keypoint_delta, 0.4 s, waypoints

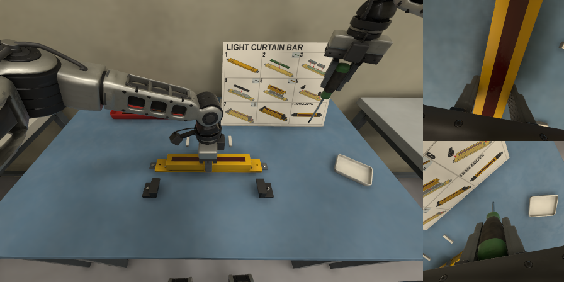R 341 238 422, 0 100 0, 89 0 -45, 29. L -9 435 295, 0 100 0, 0 0 100, 43. Base. Head -2 49. Camera 465, 0 75 66, 100 0 0

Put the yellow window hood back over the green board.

R500500499509500496492500505 L500501500501500520499500480 B500500500
